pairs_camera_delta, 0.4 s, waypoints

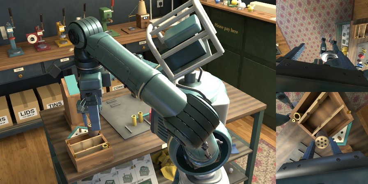R -221 151 1425, 5 88 47, -100 3 5, 46. L -105 52 756, 5 88 48, -9 -47 88, 110. Base. Camera 935, -5 -88 -48

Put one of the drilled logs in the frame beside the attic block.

R: position x=+2 y=+15 z=+7 rotation rx=+0.0 ry=-0.1 rz=+0.0 grip=-9 | L: position x=+0 y=+0 z=+0 | base forward=+0 left=+0 turn_left=+0.0
